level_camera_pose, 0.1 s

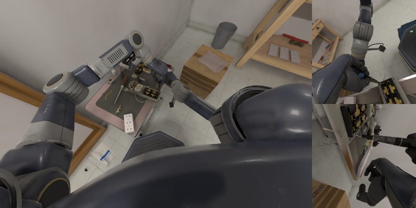R 114 561 456, 43 59 69, -85 0 53, 13, tips 18 27 106, 18 67 108, 7 44 74, -10 40 66, -21 39 59. L 20 474 372, 4 100 1, -95 4 29, 5, tips 17 -37 124, 24 -55 125, 6 -57 125, -10 -43 56, -22 -42 51. Camera 1083, 0 90 44, 100 0 0
R529640364543559569415500553013t500500500i500500500m500500500r500500500l500500500 L505618343504600501405504529005t500500500i500500500m500500500r500500500l500500500

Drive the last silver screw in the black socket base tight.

L505619343505600502404504529000t497486495i498507497m500507496r500501500l501501501
